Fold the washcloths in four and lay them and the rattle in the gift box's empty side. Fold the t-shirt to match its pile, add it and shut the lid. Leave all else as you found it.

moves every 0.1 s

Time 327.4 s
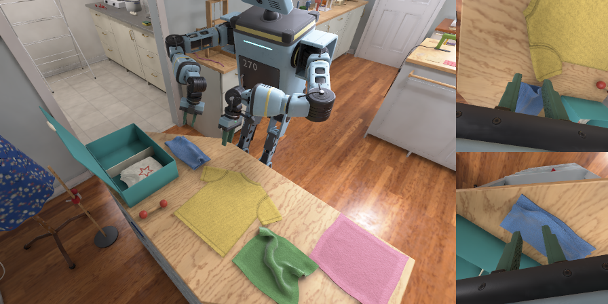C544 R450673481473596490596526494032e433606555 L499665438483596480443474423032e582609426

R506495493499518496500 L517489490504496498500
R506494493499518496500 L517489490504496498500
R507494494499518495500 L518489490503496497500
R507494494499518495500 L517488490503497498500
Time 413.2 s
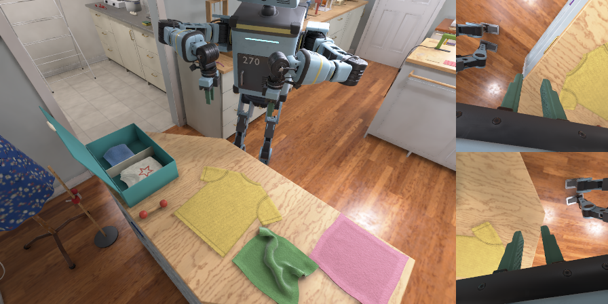C544 R480639481500600500535500594028e431584541 L546639457500600500465500406028e622597469

B507526479
B506524481
B505522482
B505519484
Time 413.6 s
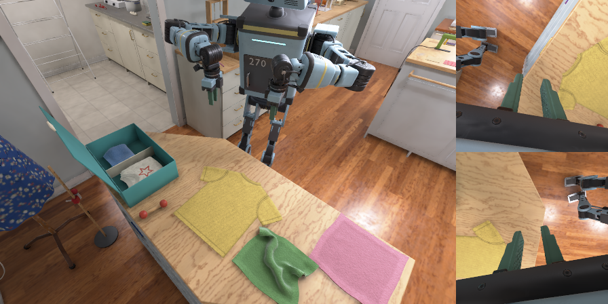C544 R483639479500600500540500592028e438584542 L548639452500600500460500408028e624597458

B504517487
B503514489
B503511492
B502508494
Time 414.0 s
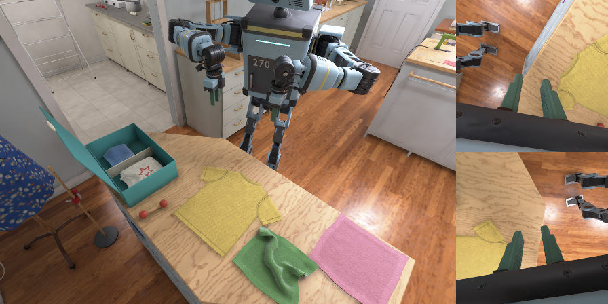C544 R486639478500600500543500590028e442584542 L549639448500600500457500410028e626597452

B501505496
hold
B500501500
B500502500
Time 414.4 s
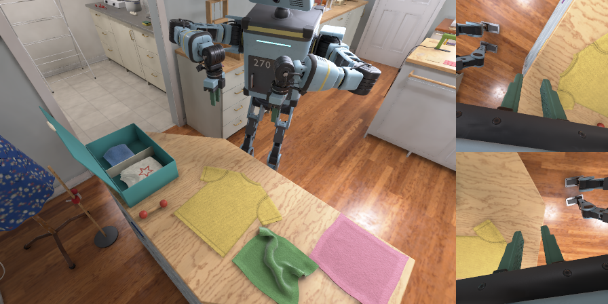C544 R486639478500600500544500590028e443583542 L549639448500600500457500410028e626597451

B501504499
B502507498
B502509498
B502510497
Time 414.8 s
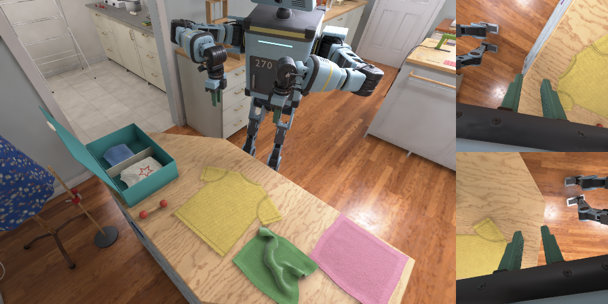C544 R488639476500600500544500590028e445583541 L551639446500600500456500410028e628597449

B502511497
B502513497
B503515496
B503517496
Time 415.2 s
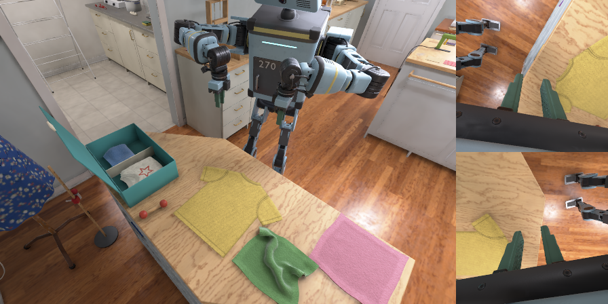C544 R492639474500600500545500589028e450584539 L554639442500600500455500411028e631597445

B504519496
B504520495
B504522494
B504523494
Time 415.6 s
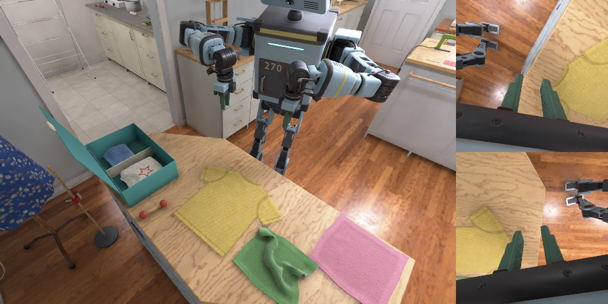C544 R498639469500600500547500588028e457584535 L560639437500600500454500411028e636597438

B505524494
B505526494
B505528493
B506529493
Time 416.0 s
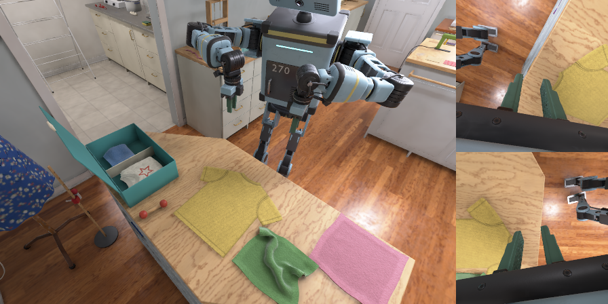C544 R506639463500600500548500587028e465584530 L567639430500600500452500412028e643597430

B506530493
B506531492
B507532492
B507533492
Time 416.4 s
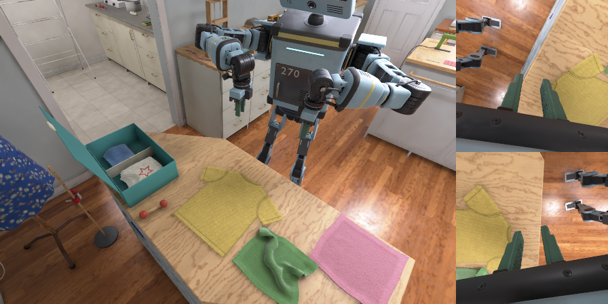C544 R514639456500600500551500586028e476584524 L575639421500600500450500413028e651597419

B507534492
B507535491
B507536491
B507536491
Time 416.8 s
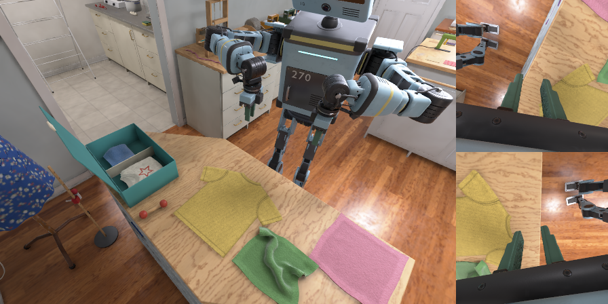C544 R523639449500600500553500585028e487583517 L583639412500600500448500415028e660597408

B507538491
B507539491
B508539490
B508538490
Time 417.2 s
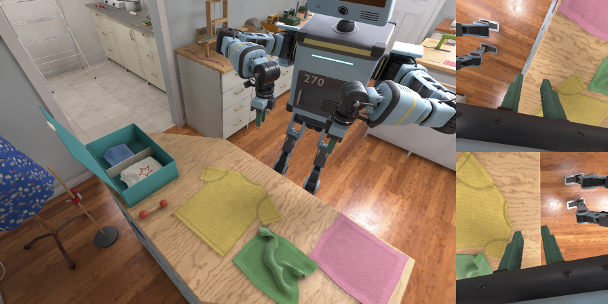C544 R535639438500600500555500583028e500584509 L593639400500600500445500416028e669597394

B508539490
B508539490
B508540490
B508540491
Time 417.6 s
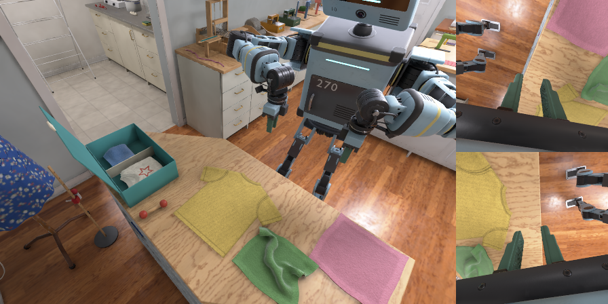C544 R545639428500600500558500582028e512583500 L602639388500600500442500418028e678597381

B508540491
B508540490
B508540490
B508539490
